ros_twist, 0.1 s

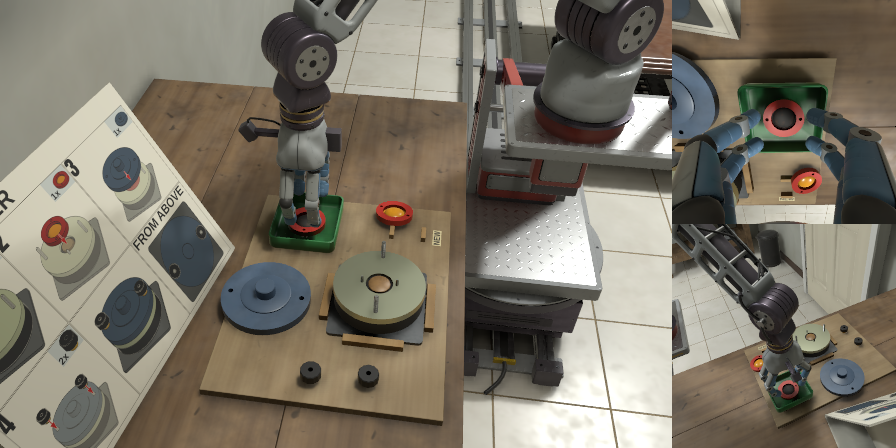R 644 -443 62, 0 1 -100, -100 -1 0, 51, tips 19 -34 146, 18 33 146, -18 34 146, -18 -33 146. Base. Camera 1399 -283 720, -73 -11 -67, -15 99 0

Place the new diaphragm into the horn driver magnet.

twist: {linear: {x: -0.064, y: 0.189, z: 0.027}, angular: {x: -0.07, y: -0.17, z: 1.64}}
gripper: {position: 0.052}
thumb: {thumb_x: 0.000, thumb_y: 0.000, thumb_z: 0.000}
index: {index_x: 0.000, index_y: 0.012, index_z: 0.010}
middle: {middle_x: 0.000, middle_y: 0.000, middle_z: 0.000}
ring: {ring_x: 0.000, ring_y: 0.000, ring_z: 0.000}
cmd_vel: {linear: {x: 0.000, y: 0.000}, angular: {z: 0.00}}
